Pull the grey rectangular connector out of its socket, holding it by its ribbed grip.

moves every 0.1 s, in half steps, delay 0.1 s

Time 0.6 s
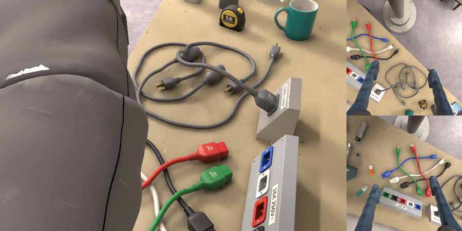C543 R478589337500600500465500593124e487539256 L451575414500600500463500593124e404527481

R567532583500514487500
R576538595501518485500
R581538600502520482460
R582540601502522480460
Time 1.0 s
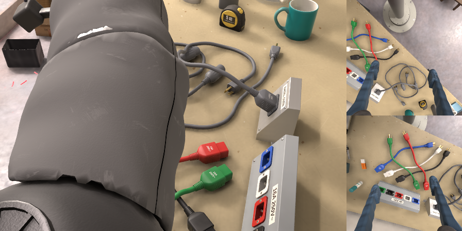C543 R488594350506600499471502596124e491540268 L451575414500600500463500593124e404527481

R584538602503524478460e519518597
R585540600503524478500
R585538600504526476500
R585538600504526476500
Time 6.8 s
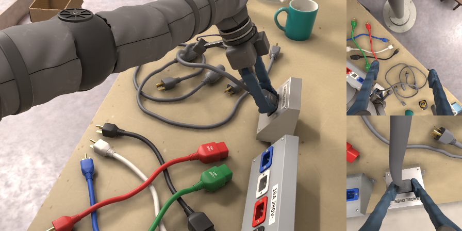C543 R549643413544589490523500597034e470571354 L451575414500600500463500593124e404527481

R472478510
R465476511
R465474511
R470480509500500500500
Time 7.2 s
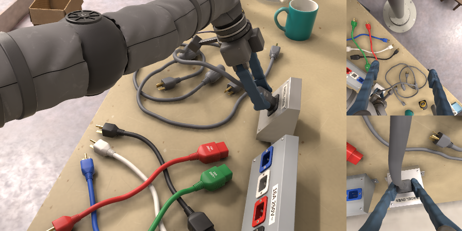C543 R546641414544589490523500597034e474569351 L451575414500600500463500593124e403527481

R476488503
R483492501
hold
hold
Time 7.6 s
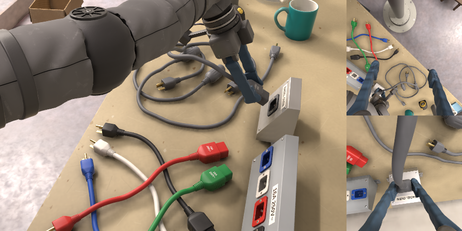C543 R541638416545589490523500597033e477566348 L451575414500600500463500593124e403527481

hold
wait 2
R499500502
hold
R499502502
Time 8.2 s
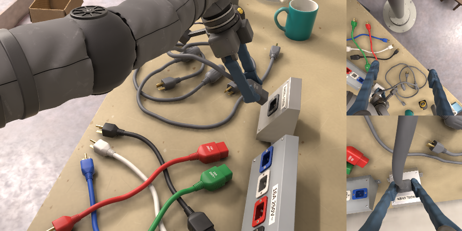C543 R541638416544589490523500597033e477566348 L451575414500600500463500593124e404527481

hold
hold
hold
R490502505
R476504509499500496500
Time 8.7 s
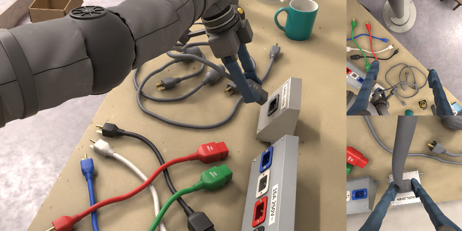C543 R541638416544589490523500597033e477566348 L451575414500600500463500593124e403527481

R454510518499500491500
R437516525497498484500e496494507
R427530531496498480500e485498520
R425542530495498477500e473510531
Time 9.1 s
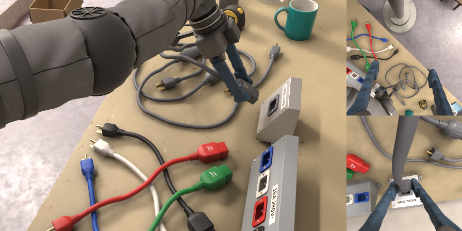C543 R535640418549587489523499597033e477566348 L451575414500600500463500593124e403527481

R435556525494500479500
R447560520495500484500
R463554515
R476544509497498495500
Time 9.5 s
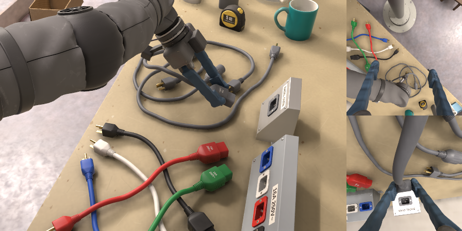C543 R524648423559580487522500598033e472569353 L451575414500600500463500593124e404527481

R488532504
R493526502
R495516503
hold
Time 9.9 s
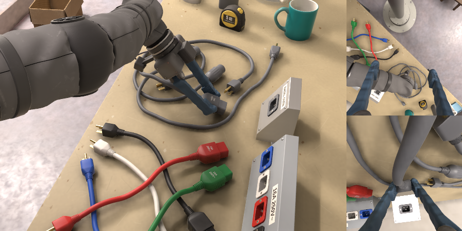C543 R521654424561578486522500598033e468574356 L451575414500600500463500593124e403527481

hold
R500500500
hold
hold
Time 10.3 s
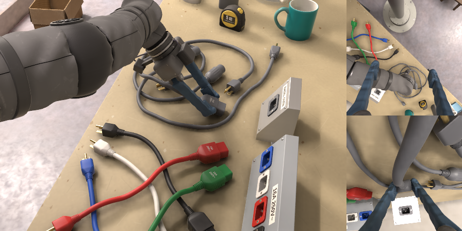C543 R520655424561578487521500598033e468574356 L451575414500600500463500593124e403527481

hold
hold
R501500498
hold
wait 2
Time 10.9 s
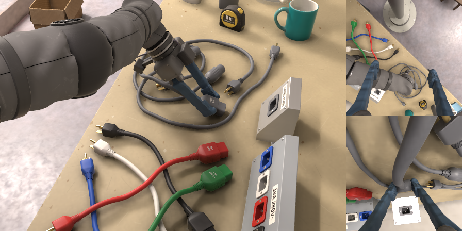C543 R520655424561578486521500598033e468574356 L451575414500600500463500593124e403527481

R500500500501500498527
hold
hold
hold
hold
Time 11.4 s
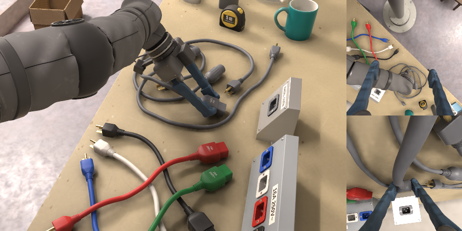C543 R520655424562578487522500598034e468574355 L451575414500600500463500593124e403527481

hold
R500498500
R500490500
R500476500
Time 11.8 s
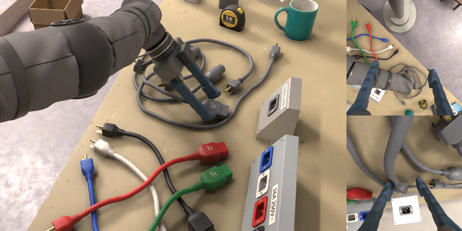C543 R520655424562578487521500598061e468574356 L451575414500600500463500593124e403527481

R503452497501500503500
R506428494501500504500
R515408480502502507500
R523396470501502509500e547426454
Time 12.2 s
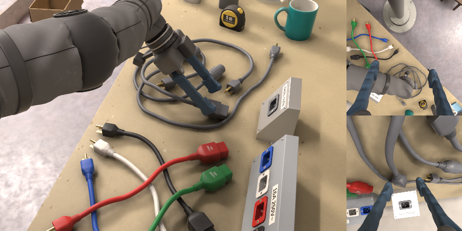C543 R521649423561578487521499598061e471569354 L451575414500600500463500593124e403527481

R528400461501502509500
R528412459
R524436466501500504500
R516458476
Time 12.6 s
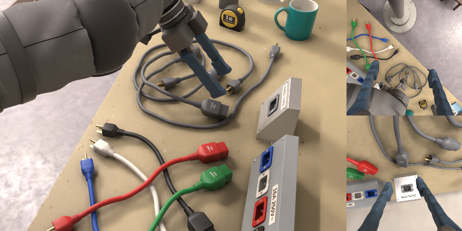C543 R525632418558581488522499598061e479557346 L451575414500600500463500593124e403527481

R511478487
hold
hold
hold
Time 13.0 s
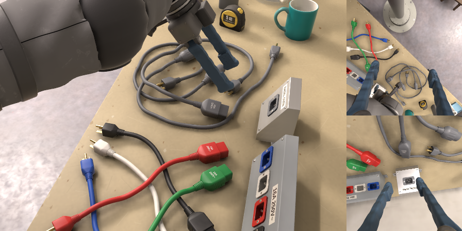C543 R527627415557581488522499598061e481553342 L451575414500600500463500593124e403527481

hold
hold
hold
hold
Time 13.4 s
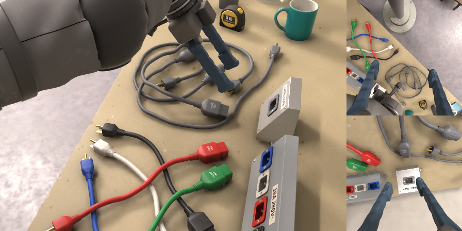C543 R527627415557581488522499598061e481553342 L451575414500600500463500593124e403527481

hold
hold
hold
hold
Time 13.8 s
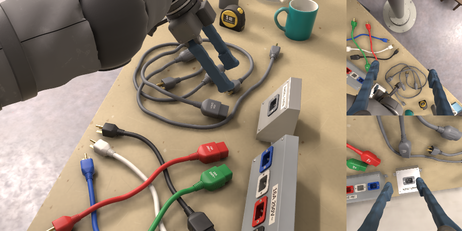C543 R527627415557581488522499598061e481553342 L451575414500600500463500593124e403527481

done
